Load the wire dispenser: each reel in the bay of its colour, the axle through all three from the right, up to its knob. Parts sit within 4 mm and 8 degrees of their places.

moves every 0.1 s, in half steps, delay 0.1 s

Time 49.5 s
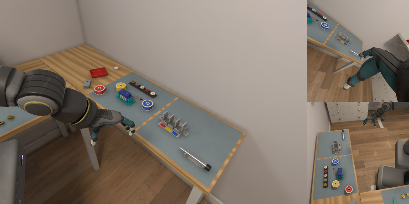C541 R482598319500600500590500544081t513490603i518589604m503589605e386530288

hold
B504500500
B513499500
B527498500
B541497500
R507502501 B552496500
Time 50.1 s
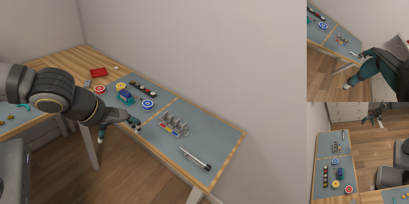C541 R490598323500600500590500544081t513490603i518589604m503589605e395530292

B560495500
B566495500
B568495500
R502500501 B567495500
B562495500
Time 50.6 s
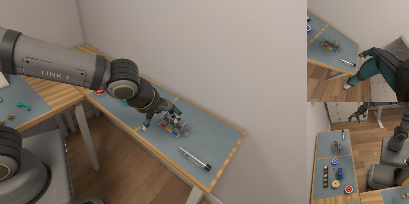C541 R521598335500600500590500544081t513490603i518589604m503589605e425530303

B554496500
B543497500
B531498500
B517499500
hold
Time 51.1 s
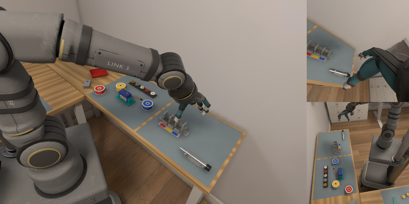C541 R539598342500600500590500544081t513490603i518589604m503589605e443530311

hold
hold
hold
hold
R501506498
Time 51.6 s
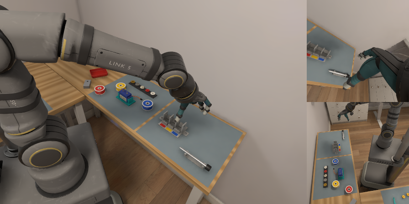C541 R539598342500600500590500544081t513490603i518589604m503589605e443530311

R501518498e500518500
R501538498e500536500
R502556501e502552501
R502562501e502556501
R502562501e502556501
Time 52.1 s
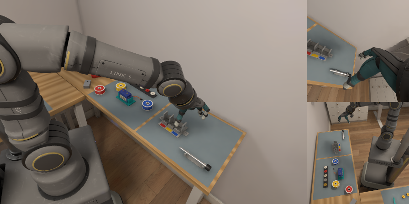C541 R539606342500600500590500544081t513490603i518589604m503589605e443537311

R501558498e500556500
R501550498e498556499
R501534498e497548498
hold
hold
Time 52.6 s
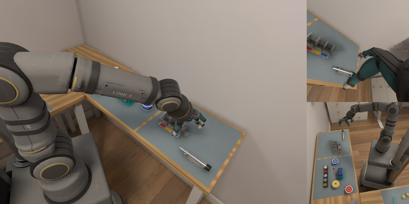C541 R539615342500600500590500544081t513490603i518589604m503589605e443547311

hold
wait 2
R502502501
R501500508501498498500
R499498527504492495500
R496492556506484489500
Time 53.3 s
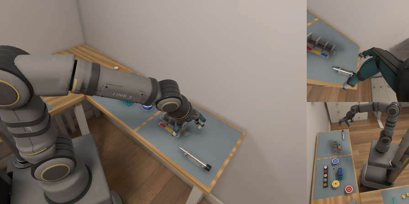C541 R539615343501600501590499545081t513490603i518589604m503589605e443547311

R489486591508474483500
R480480622513468477500
R465474651518460471500
R447468670522456466500
R427464682521454463500
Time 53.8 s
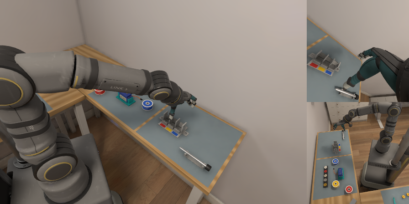C541 R534611369516598512575480563081t513490603i518589604m503590605e442547311

R403462683523456462500
R381460679523458462500
R361462665523464462500
R346466648519470464500e508500486
R339470632513480464500e511500499
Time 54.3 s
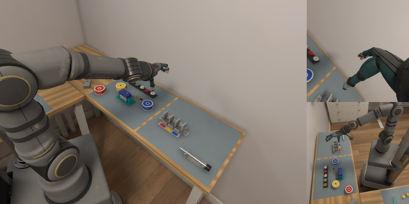C541 R510603406536587533545452575081t513490603i518589604m503590605e442548309

R334482616503492464500e514500521
R335502591491506467500e507500546
R336528561474516472500
R339550525459522478500
R341568491447524483500
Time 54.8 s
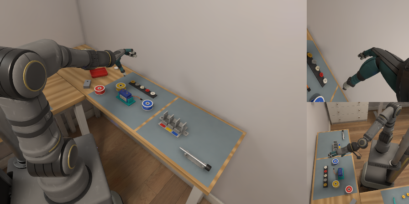C541 R477604424556579525536450579081t513490603i518589604m503590605e442548318

R345578461437522486500
R352578439433518491500
R366570427434514493500e459514552
R386556425440510495500
R411540432450506496500
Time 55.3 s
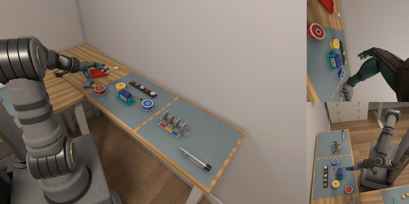C541 R446619411563576482543485589081t513490603i518589604m503590605e435550330

R440526450464504497500
R468514469478502498500
hold
hold
hold
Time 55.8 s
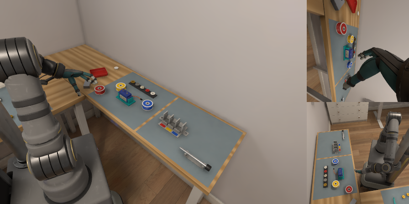C541 R438623404564570468545500590081t513490603i518589604m503590605e432551333

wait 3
R506498499
hold
hold
R504498498
hold
hold
R502502514t500501500i500499500
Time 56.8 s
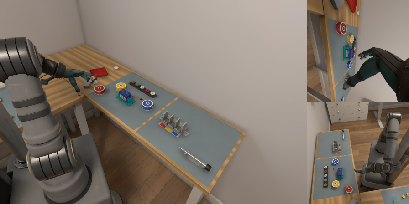C541 R439622404564570468545500589081t513490603i518589604m503590605e432551333

R502506532t500510503i500494502m500496501
R503516564t500502501i500499501m500498500
R503528589i500499500m500497500
R504540608
R503548618
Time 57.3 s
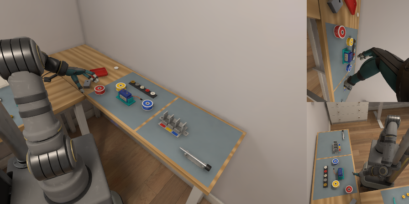C541 R438625415564570468545500589080t513493604i518585606m503587605e429557344

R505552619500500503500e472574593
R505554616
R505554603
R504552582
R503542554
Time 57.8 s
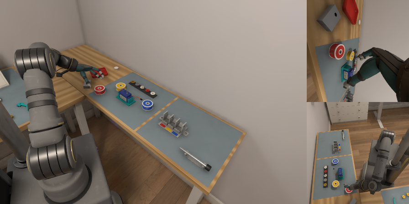C541 R439636439563571467546501589080t513492604i518583606m503586605e424574362

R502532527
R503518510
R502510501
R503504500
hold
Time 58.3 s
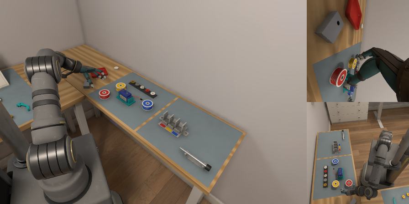C541 R439642444563571468545501589080t513492604i518583606m503586605e424578365

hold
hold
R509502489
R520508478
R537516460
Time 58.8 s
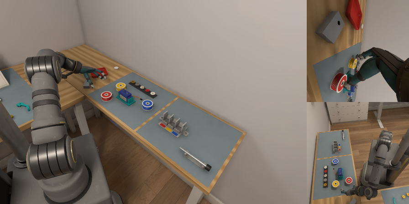C541 R439642443563571468545500589080t513492604i518583606m503586605e424577364

R545524449
R542532454
R530540465500500500500t500504500i500502499m500498500
R517544482t500506500i500500499m500495500
R507542491t500508500i500497499m500493500
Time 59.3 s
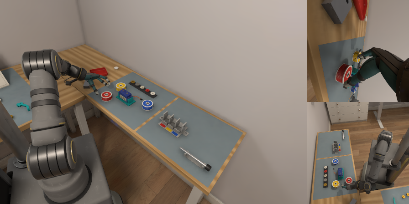C541 R447649435563571468545500589077t513494604i518582606m503585605e427572362

R502534497t500511500i500494499m500489500
R501524498t500513500m500488500
R503512500t500513500i500493499m500488500
Rt500499500i500491500m500495500
Ri500491500m500495500
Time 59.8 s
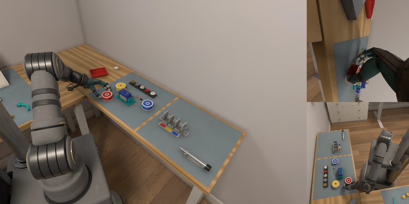C541 R447655435563571468545500589049t513510604i517573606m504569605e426574363

Rt500503500i500501500m500499500
Rt501512499i500500499m500497499
Rt500502500i500497500m500498500
Rt500501500i500499500m500499500
Rt500501500i500499500m500499500
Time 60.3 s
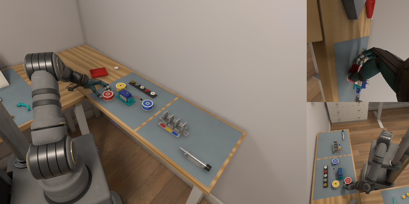C541 R447655435563571468545500589042t513512604i517567605m504567605e426574363

R501498498t500502500i500502500
R501496498t500501500i500502500m500501500
R502494497t500499500i500503500m500502500
R505494497t500498500i500503500m500503500
R512494494t500497500i500504500m500504500
R517496491t500493500i500506500m500506500e499492492
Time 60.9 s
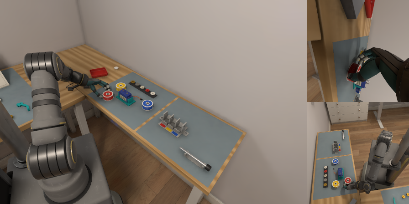C541 R448654434563571468545500589046t513511604i517571605m504569605e427573363

R523498487t500488500i500511500m500511500
R524502486t500486500i500511500m500512500
R520502488i500507500
R515504491
hold
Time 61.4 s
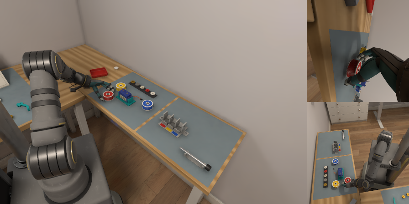C541 R451654432563571468545500589074t513496604i518583606m504582605e427572361

R504500498
hold
Rt500503500i500498500m500497500
Rt500509500i500492500m500492500
R501500498t500512500i500489500m500488500
Rt500512500i500490500m500488500
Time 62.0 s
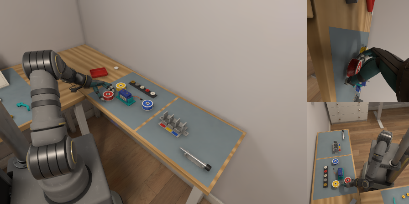C541 R452654432563571468545500589060t513503605i518576606m504576605e427572361

Rt500511500i500490500m500489500
R503500500t499500500i500499500m500499500
Rt500506500i500499500m500499500
Rt500513499i500496500m500497499
Rt501519498i500492499m500495499
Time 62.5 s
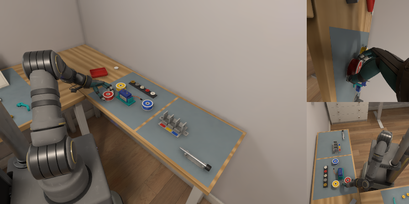C541 R452655432563571468545500589052t513507605i518571606m503571606e427572361

Rt501517499m500494499
Rt501517498i500490499m500492499
hold
Rm500491499
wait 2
Re510500503
R501500498e531500509
Re551502513
Re563506517
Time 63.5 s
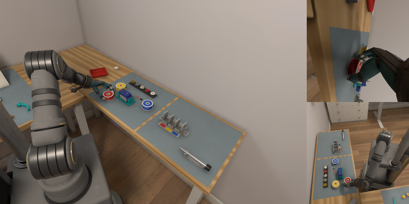C541 R452655432563571468545500589050t513509605i518571605m503571606e431572362

Re569512516
Re570516518
Re570522518
Re573528517
Re573536517
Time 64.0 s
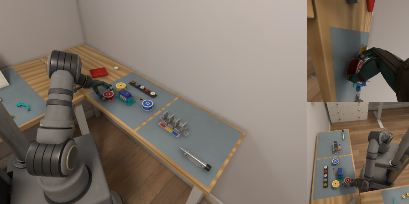C541 R452655432563571468545500589050t513508605i518571605m503571606e446575366

Re573544517
Re572552516
R501498498e564554513
R504486498502500501500
R504470498503500505500
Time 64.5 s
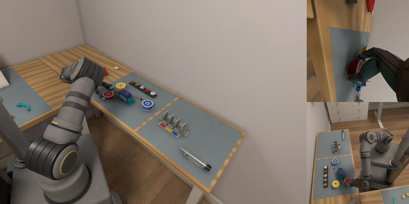C541 R452655432563571468545500589050t513508605i518571605m503571606e459585369

R509438495510502513500
R516416490517504524500
R537404479522506533500
R559408468526506538500
R580426457527506540500
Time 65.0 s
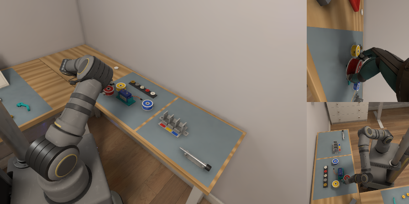C541 R455641430551582475547498588050t514508605i518571605m503571606e468573357

R594444449527506540500e576444369
R602460446526506541500e574462362
R607468442526506541500e571482360
R609476441526508541500e565500357
R610480439527508540500e564520359
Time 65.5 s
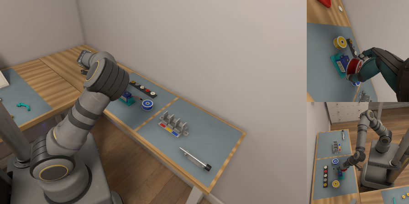C541 R473631421524597491551495586050t514508605i518571605m503571606e484565328

R611486440527508540500
R613488439527508540500
R613490439527506540500
R611492440527506540500
R610494439527506540500
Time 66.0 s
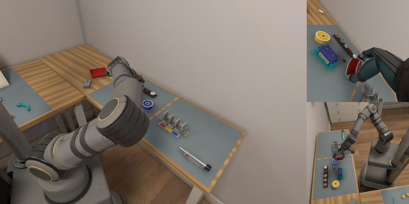C541 R495629409495599510557494582050t513508605i518571605m503571606e495576301

R609496441527508540500t499517498i499490499m501492498
R610500439527508540500e524616419
R609502441526506541500e520624437
R609508441526506541500
R603514444527506540500
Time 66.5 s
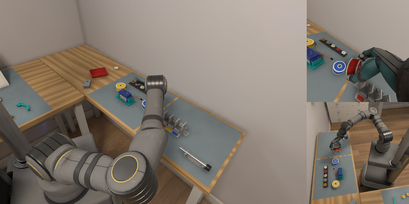C541 R517628397468590530562496579050t512508605i517570605m503571605e499599284

R590524451526506538500
R570534461524506537500
R543536475519504531500
R520532488515504522500
R507520498
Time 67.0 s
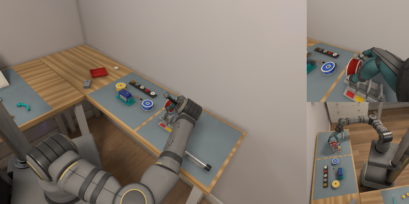C541 R532633389448572546565499576050t512508605i517570605m503571605e499617281

Rt502517498
hold
hold
hold
hold
